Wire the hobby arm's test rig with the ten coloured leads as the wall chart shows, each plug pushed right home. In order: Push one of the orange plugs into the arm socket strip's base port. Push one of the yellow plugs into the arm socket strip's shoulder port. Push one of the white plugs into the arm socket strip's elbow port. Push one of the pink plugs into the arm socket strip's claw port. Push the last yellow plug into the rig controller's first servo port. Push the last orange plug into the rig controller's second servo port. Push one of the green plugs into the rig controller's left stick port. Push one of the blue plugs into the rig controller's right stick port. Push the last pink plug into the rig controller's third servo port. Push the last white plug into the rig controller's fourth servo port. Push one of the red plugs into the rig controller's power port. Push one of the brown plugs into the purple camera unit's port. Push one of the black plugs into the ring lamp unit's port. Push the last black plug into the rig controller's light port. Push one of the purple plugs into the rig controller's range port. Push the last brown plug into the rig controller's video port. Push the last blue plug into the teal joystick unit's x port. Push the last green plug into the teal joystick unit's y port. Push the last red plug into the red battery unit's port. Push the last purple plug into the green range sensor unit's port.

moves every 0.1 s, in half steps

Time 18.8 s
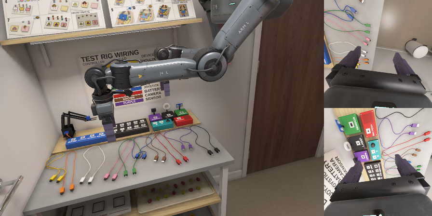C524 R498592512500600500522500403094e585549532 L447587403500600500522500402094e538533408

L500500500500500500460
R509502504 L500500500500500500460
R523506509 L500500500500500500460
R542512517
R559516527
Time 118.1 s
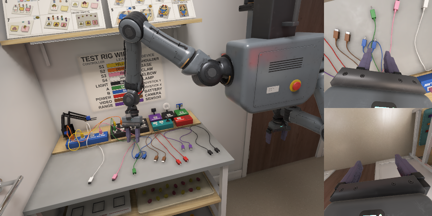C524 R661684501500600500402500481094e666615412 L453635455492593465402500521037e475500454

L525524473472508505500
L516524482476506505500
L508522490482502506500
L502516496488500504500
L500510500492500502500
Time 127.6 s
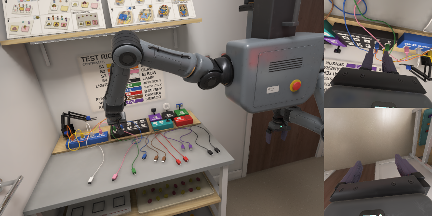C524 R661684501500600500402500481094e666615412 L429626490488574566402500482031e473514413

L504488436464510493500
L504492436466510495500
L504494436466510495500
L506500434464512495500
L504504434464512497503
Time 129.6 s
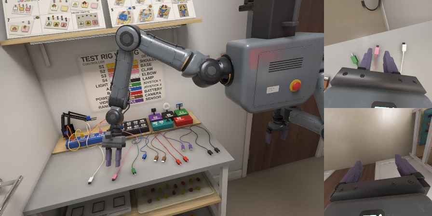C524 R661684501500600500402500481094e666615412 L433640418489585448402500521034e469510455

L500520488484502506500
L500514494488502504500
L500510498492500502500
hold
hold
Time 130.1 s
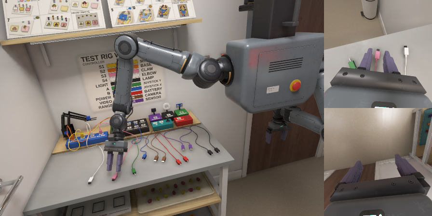C524 R661684501500600500402500481094e666615412 L433643416486579440402500522034e466517457

L500500500
hold
hold
L498512500
L496526502
L498532502
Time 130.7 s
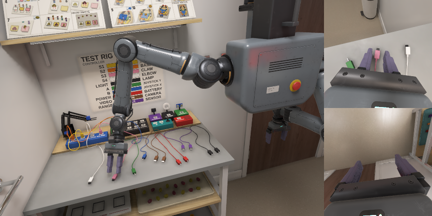C524 R661684501500600500402500481094e666615412 L433647417487579440402500522034e465519456

L498532502500498500500e488532500
L498526500
L500518500500500500500
hold
hold
L500502500500500500466
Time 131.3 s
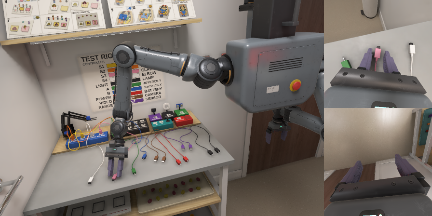C524 R661684501500600500402500481094e666615412 L433652417487579440402500521034e463525456

hold
hold
hold
hold
hold
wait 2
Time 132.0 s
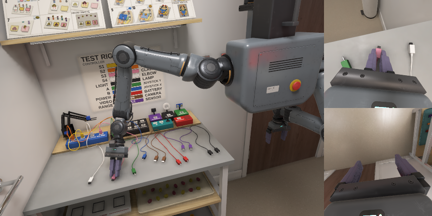C524 R661684501500600500402500481094e666615412 L432652417487579439402500521015e463525456

L502490500508500498500
L502474500516500496500
L498456508522500495500
L500446520530498495500
L501448546534494493500
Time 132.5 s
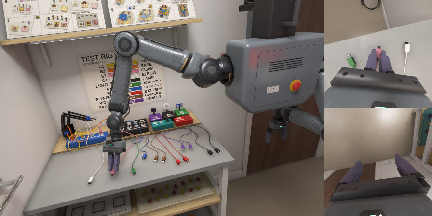C524 R661684501500600500402500481094e666615412 L433643419490588453402499520015e468511452

L500454572536490493500e533438475
L500462592536490493500e529452475
L502466602536488495500e525464469
L501468606534488495500
L501468606536488495500
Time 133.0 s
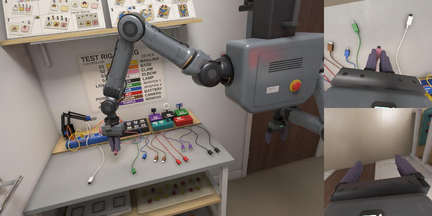C524 R661684501500600500402500481094e666615412 L433633444498599485401500510015e476499444

L501470606536488497500
L500470604536488499500e509492460
L500474602536488499500e503500462
L502478602536488499500e499508460
L502482600536488501500e495516460
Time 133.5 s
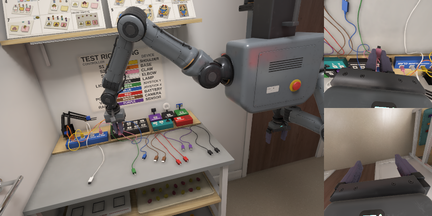C524 R661684501500600500402500481094e666615412 L433625472500598518400500498015e477497433

L502484596536488501500e491522462
L500486592536490503500e487526464
L500492592536490503500e483534470
L502496590538490503500e479540473
L500498588538490505500
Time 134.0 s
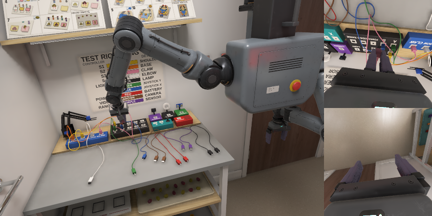C524 R661684501500600500402500481094e666615412 L433622499494586550401500488015e473506424

L500502584536490507500
L500506582536490507500
L502514578534490507500
L500526568528490507500
L501538546520494504500
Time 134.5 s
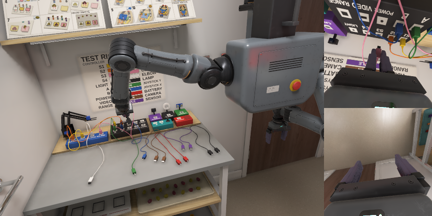C524 R661684501500600500402500481094e666615412 L434625520484566573402500479015e465523423

L499544524512498502500
L500536508
L500524502
L500512500
hold
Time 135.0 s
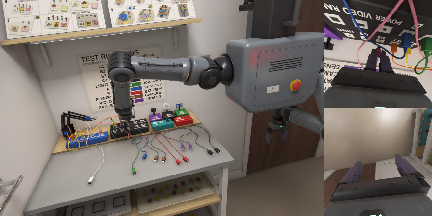C524 R661684501500600500402500481094e666615412 L434633524483562577402500478015e462531425

hold
hold
hold
hold
L500504498
L500508498
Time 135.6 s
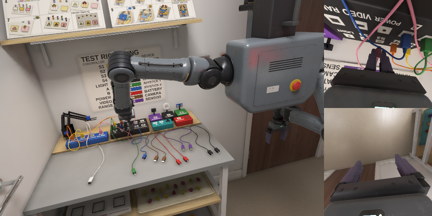C524 R661684501500600500402500481094e666615412 L434633524483562577402500478015e462531425

L500510498
L500510500
L500512500
L500512500
L500512500
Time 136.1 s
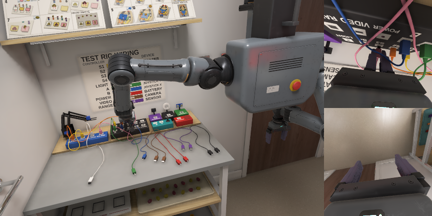C524 R661684501500600500402500481094e666615412 L434636523483562577402500478015e462534425

L500510500
L500512500
L500514500
L500520500498498500500
L500524498
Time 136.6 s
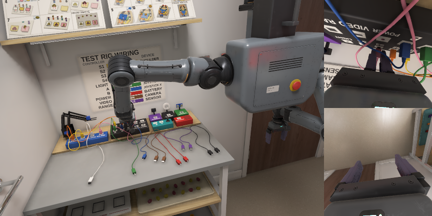C524 R661684501500600500402500481094e666614412 L433638524482561577403500478015e461535426

hold
L500508498
L500502498
hold
hold
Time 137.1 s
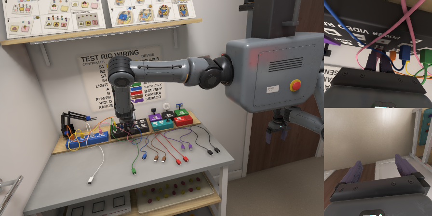C524 R661684501500600500402500481094e666615412 L433639524482562577403500478015e461536426

L500502498500500500513
hold
L500502498498500500500
hold
hold
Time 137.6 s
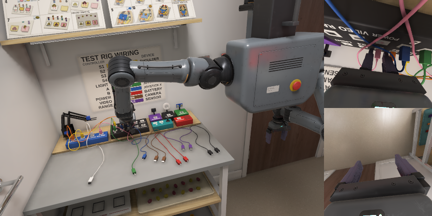C524 R661684501500600500402500481094e666615412 L434639523482562577403500478028e461536426

hold
L500494498
L502480490
L503464476498500500500
L499450454492502498500
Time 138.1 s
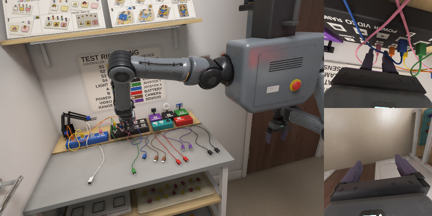C524 R661684501500600500402500481094e666615412 L434633520483563576403500478028e462531425

L494444434484504496503
L486458422474506495500
L480474417466506493504e534424505
L478484415462508491500
L478488415462508493505
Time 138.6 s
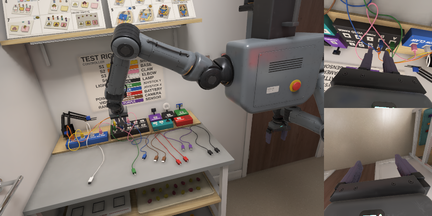C524 R661684501500600500402500481094e666615412 L429624498490582556401500483033e471510423

L476492413462508493500
L476498413462508493500
L474502413462508495500
L474508411462508495500e503480544
L474512409462508497500e499488550
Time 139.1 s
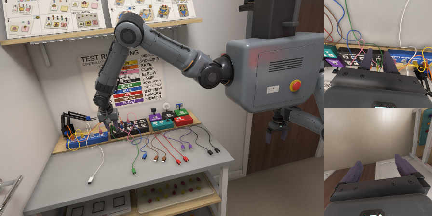C524 R661684501500600500402500481094e666615412 L422625473498597524400500491033e474501431

L476516411464508497500e495498550
L476520409462506497500
L474522407462506497500
L472524407462508499500
L472524407462508499500
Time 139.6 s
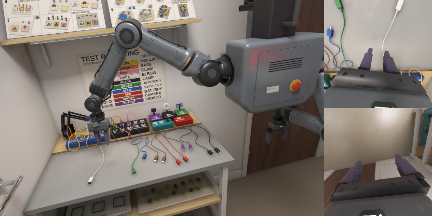C524 R661684501500600500402500481094e666615412 L415630448500599489400500498033e471504445

L474524407462508501500e481536552
L474524407464508501500e481542550
L474526407464508501500
L476526411462508501500
L480526423464506503500
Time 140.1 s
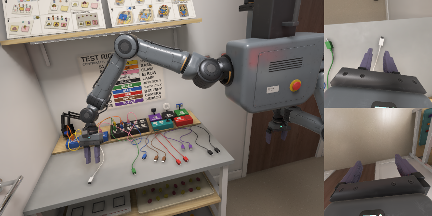C524 R661684501500600500402500481094e666615412 L408637423498589455400500505033e466517456

L483526440470506503500
L489526462476504501500
L492522480480502502500
L498518492486500502500
L500512498492500502500
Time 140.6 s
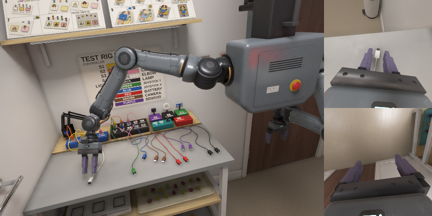C524 R661684501500600500402500481094e666615412 L406643415496579439400500507033e463530462

hold
hold
hold
L498512500500502500500e494510488
L496526500500504500500e491520476
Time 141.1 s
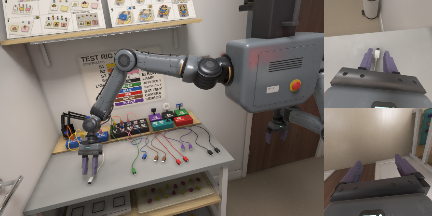C524 R661684501500600500402500481094e666615412 L406645415495579439400500508033e462532462

L498532498e489528474
L500532498e491528478
L500526500e492524482
L500516502e494516486
L500508500e498506490
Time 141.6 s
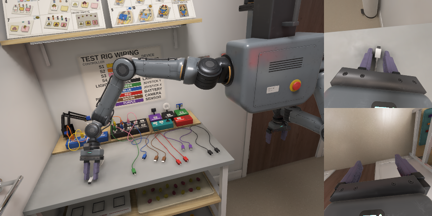C524 R661684501500600500402500481094e666615412 L406652415495579439400500509033e460538456

hold
hold
L498502500500500500467
hold
hold
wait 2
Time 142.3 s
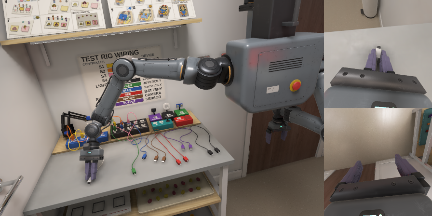C524 R661684501500600500402500481094e666615412 L405652415494579439400500509015e460539456

hold
hold
hold
L502490500506500500500
L502474502514502498500
L502456508524500499500e513428478
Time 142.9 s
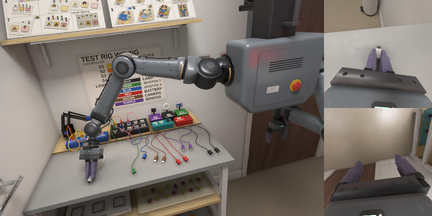C524 R661684501500600500402500481094e666615412 L406650415494581441400500509015e460534454

L506444520532498497500e519416474
L517446548534496497500e525416471
L528456575536492497500e527426471
L534462593536492497500
L536466603534492497500
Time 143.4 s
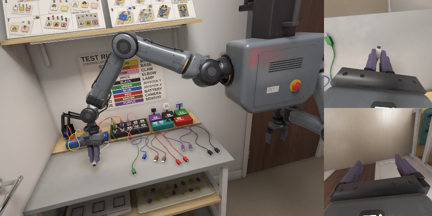C524 R661684501500600500402500481094e666615412 L411636431498596472400499505015e467513446

L537468607534490497500
L537470607534490499500
L537470607534492499500e521468462
L537470609536492499500e519474462
L537474609536492501500e517482458
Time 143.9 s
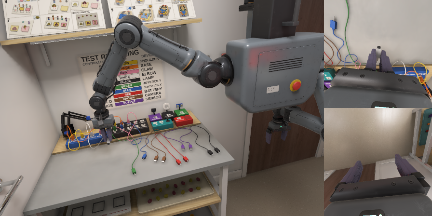C524 R661684501500600500402500481094e666615412 L421628460500600504400500496015e473502436

L535476607536492503500e513494454
L535480605538492501500e507502454
L536484603538492503500
L536488601538492503500
L534492599538492503500
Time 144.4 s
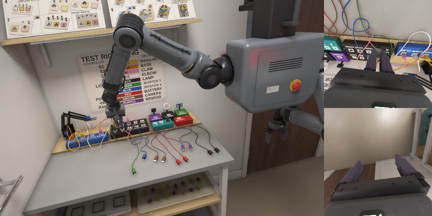C524 R661684501500600500402500481094e666615412 L431623489495593538401500489015e474504424

L532496595536492505500
L532498593536492507500
L532502591538492507500e478544491
L532506589538492507500
L530514581534494507500
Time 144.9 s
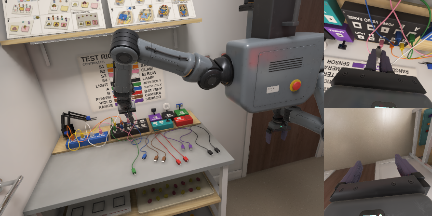C524 R661684501500600500402500481094e666615412 L440623515487574566402500481015e469516420

L526526571528494505500
L517538548520496504500
L507544526512498504500
L504536510
L502524500
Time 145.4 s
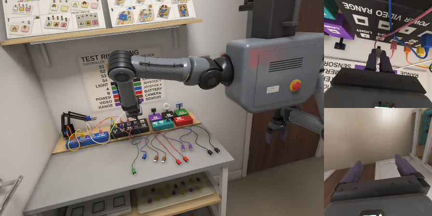C524 R661684501500600500402500481094e666615412 L444631526482561577403500478015e463531424

L500512498
hold
hold
L500500500
L500504500
L500510500
